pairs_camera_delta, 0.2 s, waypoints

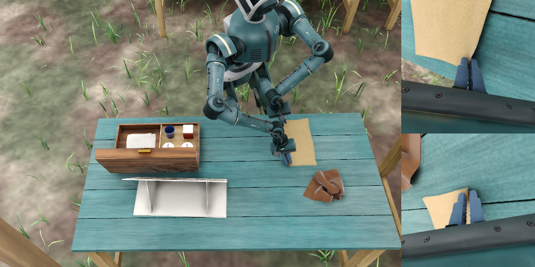R 423 134 1768, 40 73 55, -91 22 36, 8. L 431 -64 1906, 41 54 74, -91 20 36, 4. Base. Camera 1558, -4 -58 -82

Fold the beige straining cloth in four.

R: position x=-15 y=-1 z=+0 rotation rx=-0.2 ry=-7.7 rz=+5.5 grip=+22 | L: position x=-16 y=-3 z=-3 rotation rx=+0.5 ry=-7.6 rz=+5.3 grip=+26 | base forward=+0 left=+0 turn_left=+0.0
